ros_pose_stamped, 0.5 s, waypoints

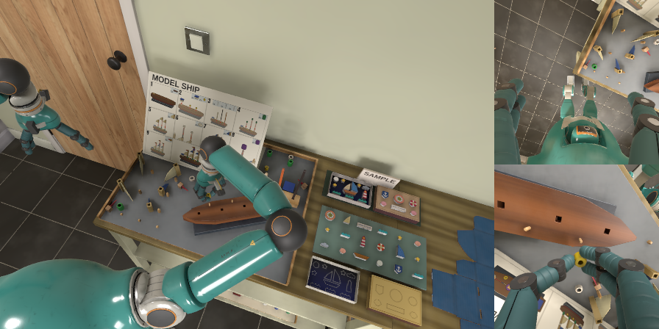R 397 -347 931, -6 6 -100, -43 90 8, 5, tips 0 -10 145, 12 12 146, -12 13 146. L 438 46 1148, 0 0 -100, 0 -100 0, 126, tips 0 75 145, 12 -74 147, -12 -74 147. Base. Camera -85 -364 1839, 55 -11 -83, -7 -99 8
right_pose: {position: {x: 0.3972, y: -0.3469, z: 0.9305}, orientation: {x: 0.219, y: -0.975, z: -0.037, w: 0.022}}
right_gripper: {position: 0.0054}
right_thumb: {thumb_x: 0.0000, thumb_y: -0.0101, thumb_z: 0.1447}
right_index: {index_x: 0.0115, index_y: 0.0116, index_z: 0.1458}
right_middle: {middle_x: -0.0115, middle_y: 0.0133, middle_z: 0.1463}
left_pose: {position: {x: 0.4380, y: 0.0455, z: 1.1479}, orientation: {x: 1.000, y: 0.001, z: 0.000, w: 0.001}}
left_gripper: {position: 0.1261}
left_thumb: {thumb_x: 0.0000, thumb_y: 0.0751, thumb_z: 0.1454}
left_index: {index_x: 0.0115, index_y: -0.0740, index_z: 0.1466}
left_middle: {middle_x: -0.0115, middle_y: -0.0740, middle_z: 0.1466}
base: {forward: 0.0000, left: 0.0000, turn_left: 0.000}

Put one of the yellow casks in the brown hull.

right_pose: {position: {x: 0.3806, y: -0.3498, z: 0.9216}, orientation: {x: 0.220, y: -0.975, z: -0.035, w: 0.012}}
right_gripper: {position: 0.0000}
right_thumb: {thumb_x: 0.0000, thumb_y: -0.0036, thumb_z: 0.1418}
right_index: {index_x: 0.0115, index_y: 0.0078, index_z: 0.1446}
right_middle: {middle_x: -0.0115, middle_y: 0.0053, middle_z: 0.1433}
left_pose: {position: {x: 0.4376, y: 0.0451, z: 1.1480}, orientation: {x: 1.000, y: 0.001, z: 0.001, w: 0.001}}
base: {forward: -0.0001, left: 0.0001, turn_left: 0.000}
